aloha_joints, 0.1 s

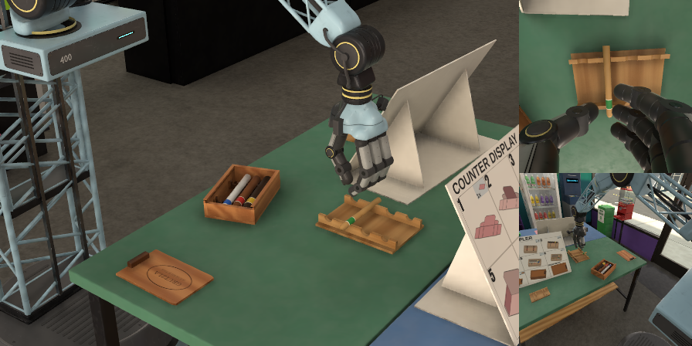R joints -7 60 -7 69 7 52 9, 902 43 113, 1 -1 -100, 98 -18 1, 17, tips 0 -22 176, 30 19 178, 0 19 179, -30 19 178. Torso joints 605. Base. Camera 1597 -1249 893, -52 72 -46, 82 57 -4
[-0.118, 1.040, -0.120, 1.200, 0.124, 0.900, 0.158, 0.11, 0.000, -0.022, 0.176, 0.030, 0.019, 0.178, 0.000, 0.019, 0.179, -0.030, 0.019, 0.178, 0.605, 0.000, 0.000, 0.000]

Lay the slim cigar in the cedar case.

[-0.117, 1.075, -0.096, 1.160, 0.100, 0.902, 0.082, 0.11, 0.000, -0.022, 0.176, 0.030, 0.019, 0.178, 0.000, 0.019, 0.178, -0.030, 0.019, 0.178, 0.605, 0.000, 0.000, 0.000]
